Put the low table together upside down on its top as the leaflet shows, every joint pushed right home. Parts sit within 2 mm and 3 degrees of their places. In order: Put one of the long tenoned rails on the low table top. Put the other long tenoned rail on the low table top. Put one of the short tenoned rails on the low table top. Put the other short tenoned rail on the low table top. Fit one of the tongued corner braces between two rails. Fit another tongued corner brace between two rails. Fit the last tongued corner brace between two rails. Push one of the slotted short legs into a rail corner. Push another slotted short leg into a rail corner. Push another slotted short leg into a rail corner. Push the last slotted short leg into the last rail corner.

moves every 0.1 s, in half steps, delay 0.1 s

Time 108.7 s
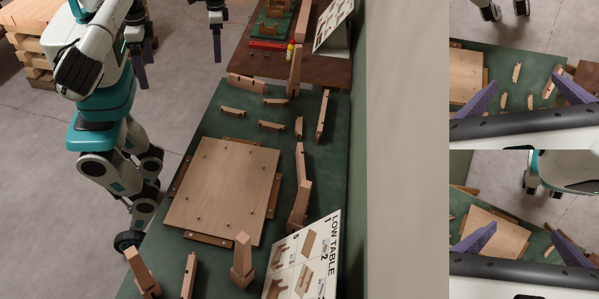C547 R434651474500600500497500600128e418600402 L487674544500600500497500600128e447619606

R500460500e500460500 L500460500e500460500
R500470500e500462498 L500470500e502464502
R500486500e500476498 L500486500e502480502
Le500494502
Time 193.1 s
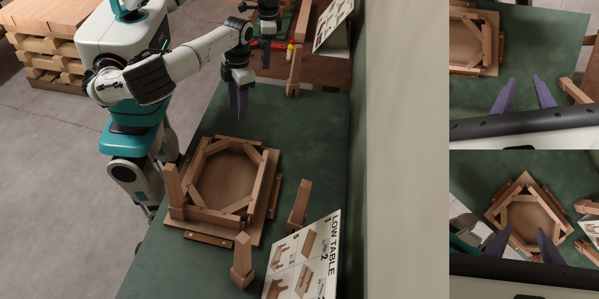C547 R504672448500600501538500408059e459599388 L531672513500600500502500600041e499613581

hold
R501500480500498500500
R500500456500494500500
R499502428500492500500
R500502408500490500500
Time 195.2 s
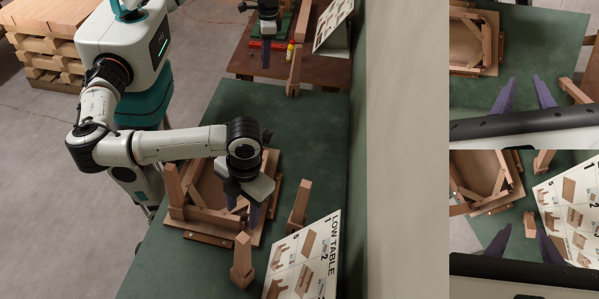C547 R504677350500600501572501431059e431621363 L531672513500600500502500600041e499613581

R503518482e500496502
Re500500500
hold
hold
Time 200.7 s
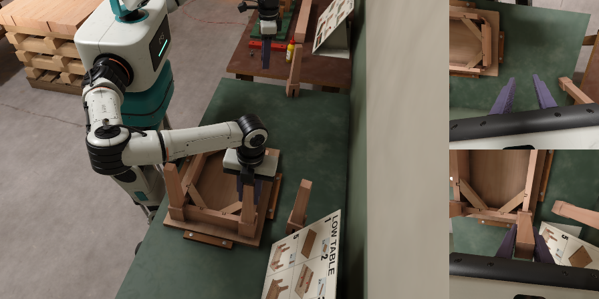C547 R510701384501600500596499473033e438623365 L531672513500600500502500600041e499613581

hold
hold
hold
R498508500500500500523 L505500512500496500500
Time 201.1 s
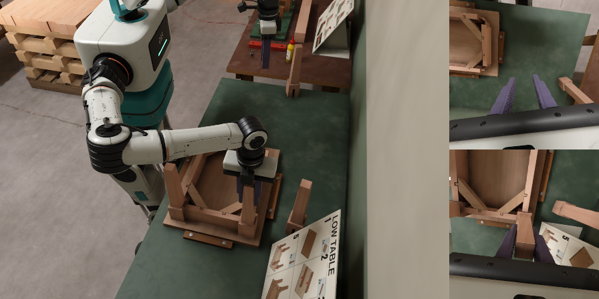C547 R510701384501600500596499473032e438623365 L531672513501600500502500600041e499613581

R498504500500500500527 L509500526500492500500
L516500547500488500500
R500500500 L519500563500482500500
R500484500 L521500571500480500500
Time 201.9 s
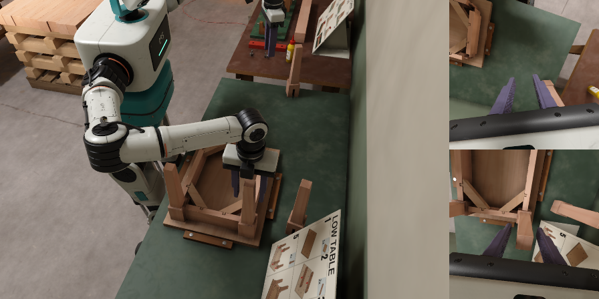C547 R510688384501600500596499473059e437620365 L537672534500600500482500598041e494615595

R530410501500504502500e529458523 L502500504500498500500
R560438505500508502500e556462537
R586470508500510500500
R598492509500512500500
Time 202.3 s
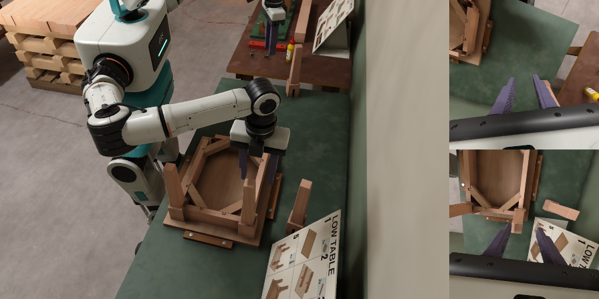C547 R520674385501600500595499469059e448613373 L537672535500600500481500598041e493616595

R602502509500514500500 L500500500
R600512507498514500500
R594520506498512500500
R568528505498508498500
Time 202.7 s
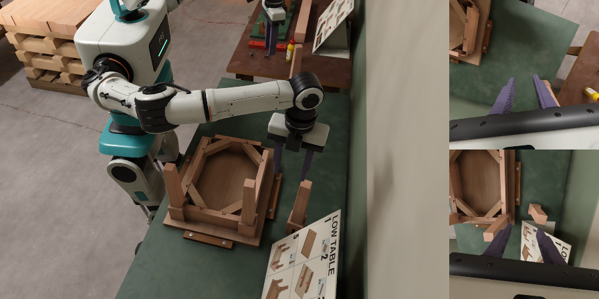C547 R541675387499600500591501460059e469615389 L537672535500600500481500598041e493616595

R538532502
R516522497
R506508498500502498500
hold
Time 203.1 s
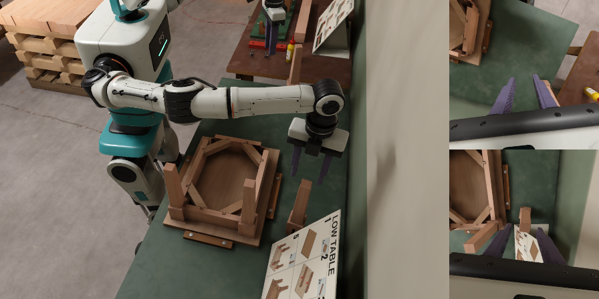C547 R548679387500600500590500457059e474618394 L537672535500600500481500598041e493616595

hold
R500516498
R500532496
R500546496
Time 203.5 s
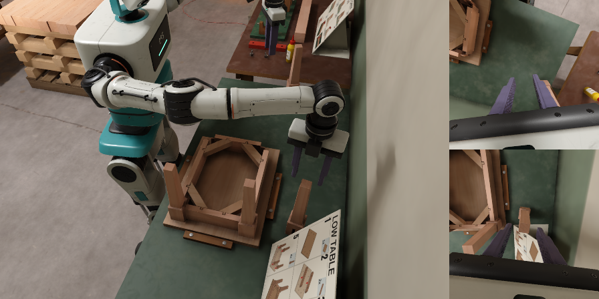C547 R548682387500600500590500457059e474619393 L537672535500600500481500598041e493616595

R500554498
R500556500
R500556500
R500556500
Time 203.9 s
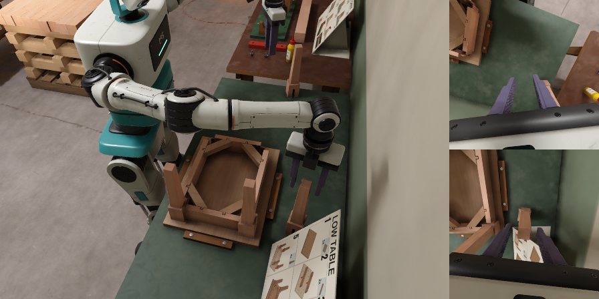C547 R549693387500600500590500457059e474625391 L537672535500600500481500598041e493616595

R500556500500500498482
R502548500
R500536500
R500520500
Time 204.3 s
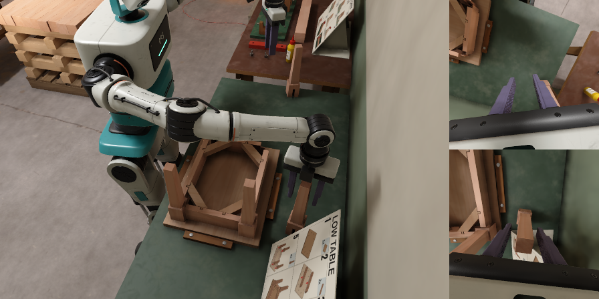C547 R549704386501600500590499457051e474629390 L537672535500600500481500598041e493616595

hold
hold
R500500500500500500460
hold
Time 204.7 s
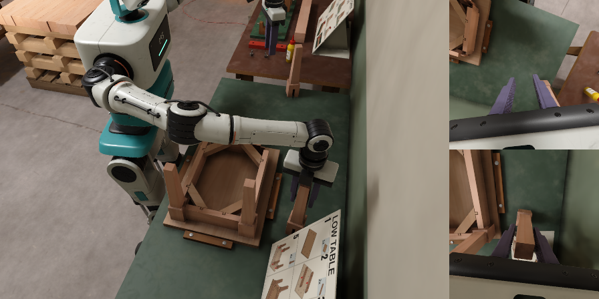C547 R549706386501600500590499457033e474630390 L537672535500600500481500598041e493616595

R500500500
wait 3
R502484510500504500500e500484504
R503466524500512500500
R506454552500524500500
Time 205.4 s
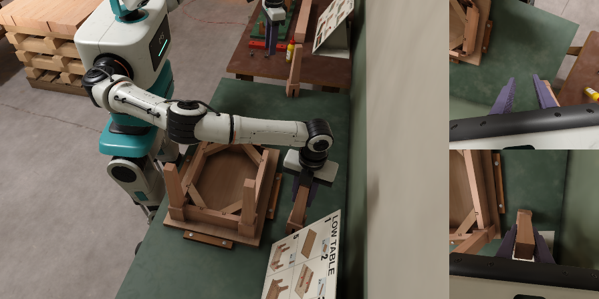C547 R549704388501600500589499454032e474627390 L537672535500600500481500598041e493616595

R506452578500538500500
R509456595500544500500
R509464599500548500500
R503470600500550500500
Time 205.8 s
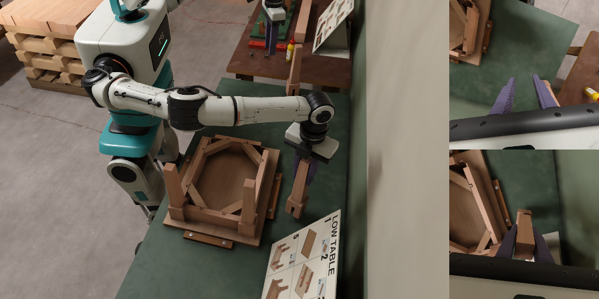C547 R551694408501600499569499428032e477621396 L537672535500600500481500598041e493616595

R497470600500550500500
R491468600500550500500e510468537
R483470599502552500500e506464534
R473470597502552500500
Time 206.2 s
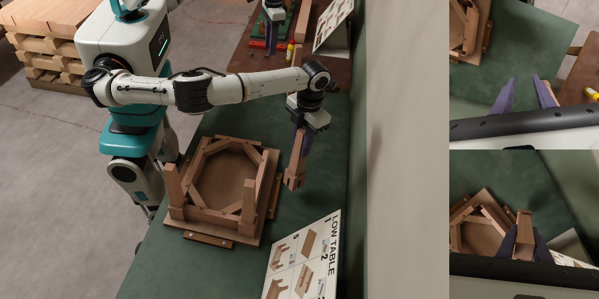C547 R549688430501600499537499407032e479614404 L537672535500600500481500598041e493616595

R465470594500550500500
R458470592500550500500
R452474590500550500500
R450482588502550500500
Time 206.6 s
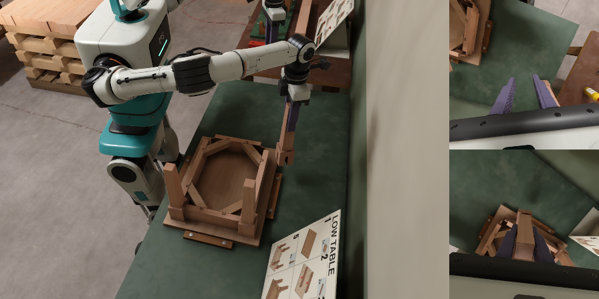C547 R542682448501600499504499400032e478606409 L537672535500600500481500598041e493616595

R454490582502546500500
R465506560500534502500
R480518535500520502500
R491514514502510500500
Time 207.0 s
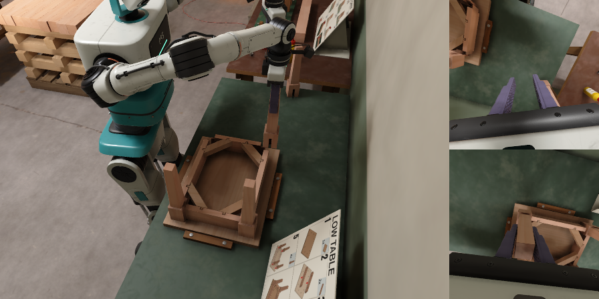C547 R533683464500600499474499403032e478603414 L537672535500600500481500598041e493616595

R498504502
R500498500500500500500
hold
R502500500
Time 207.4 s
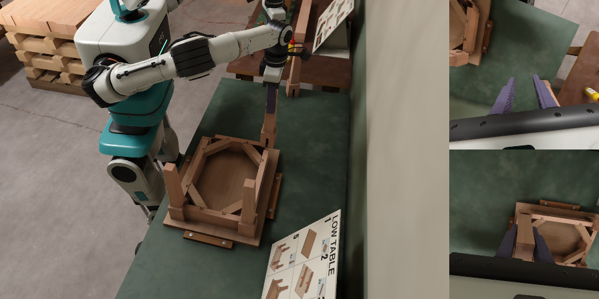C547 R533683464500600499472500404032e478603414 L537672535500600500481500598041e493616595

R504506500
R504512500498498500500
R502516500
R500518500
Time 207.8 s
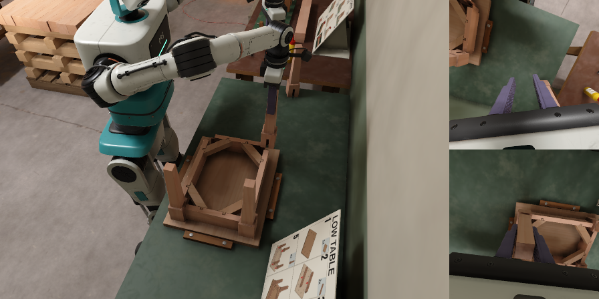C547 R533685464500600499473499404032e479604415 L537672535500600500481500598041e493616595

R496518498
R494518496
R496518498
R500518500
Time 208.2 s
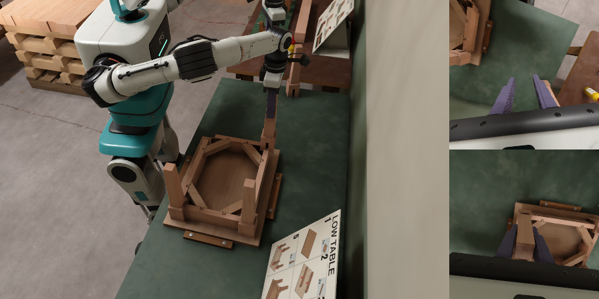C547 R533690464501600499473499404032e480606414 L537672535500600500481500598041e493616595

R500524500
R500530500e502506502
R498532500
R498530500
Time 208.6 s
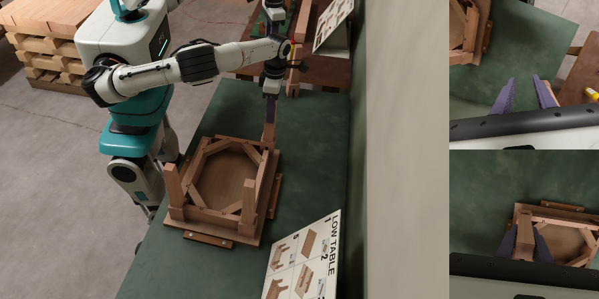C547 R533696464500600499473499404032e481608415 L537672535500600500481500598041e493616595

R500532500
R500528498
R500516500
hold
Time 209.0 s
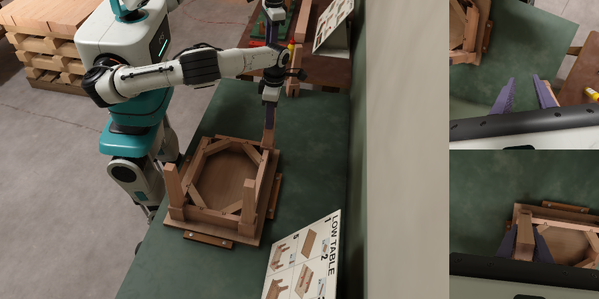C547 R533701464501600499473499404032e482610415 L537672535500600500481500598041e493616595

hold
hold
R500506498500500500523 L512500509500488500518
R500504498500500500527 L523500519500474500500
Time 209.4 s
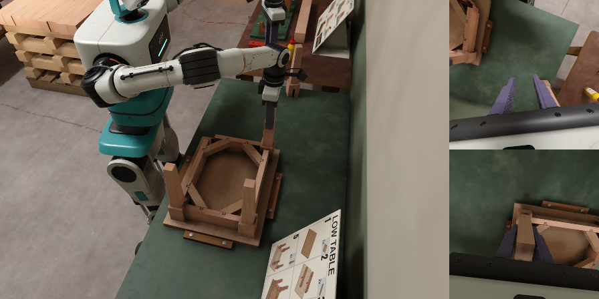C547 R533701464501600499473499404032e482610415 L537672535500600500480500598041e493616595

R500502500 L538502534500456500500e498496502
R500500500 L548504544500442500500e498494500
R500486500 L554502547500436500500
R500464500 L554502549500436500500
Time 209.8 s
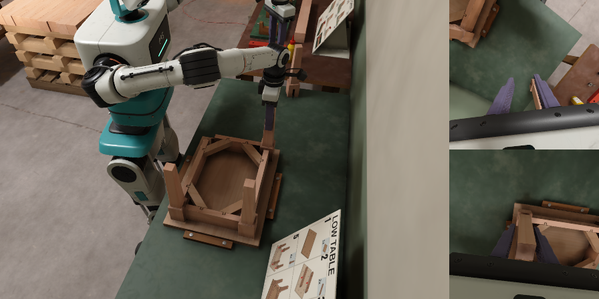C547 R533700464500600499473499404059e482610415 L548673544499600499441500581059e493615595

R502438500 L554502549502436498500
R500420498 L554504549502434498500
R502410496 L554506549500434498500
R506412490 L554508549500436498500
